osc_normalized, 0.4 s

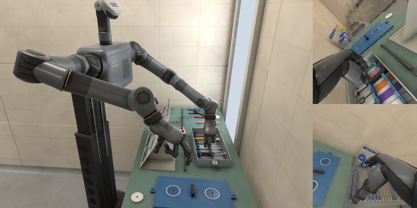R 540 -397 348, 0 1 -100, 100 -9 0, 96, tips 17 -13 122, 29 106 123, 6 107 125, -13 40 66. L 593 98 92, 2 1 -100, -23 97 0, 20, tips 17 -29 124, 25 -65 124, 6 -65 125, -13 -40 66. Base. Camera 721 -988 810, -34 85 -40, 93 37 -1

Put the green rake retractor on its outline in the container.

[0.000, 0.000, 0.000, 0.000, 0.000, 0.000, -1.00, 0.000, 0.000, 0.000, 0.000, 0.000, 0.000, 0.000, 0.000, 0.000, 0.000, 0.000, 0.000, -0.159, 0.336, -0.003, 0.000, 0.000, 0.000, 0.27, 0.000, 0.051, 0.000, 0.008, -0.054, 0.000, 0.000, -0.051, 0.000, 0.000, 0.000, 0.000, 0.000, 0.000, 0.000]
